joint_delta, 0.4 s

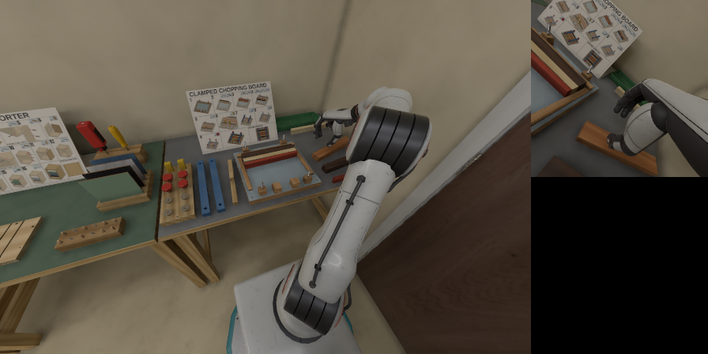R joints 48 25 83 30 67 -102, 611 -382 90, 14 2 -99, 96 23 14, 52, tips 21 30 176, 33 103 178, 9 103 178, -14 57 94, -30 55 85. Torso joints 369. Base. Head -19 47. Camera 17 129 596, 65 -22 -73, -33 -94 0

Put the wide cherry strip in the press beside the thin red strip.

R535618327418606473499t500500500i500499500m500499500r500500500l501500499 B500500500
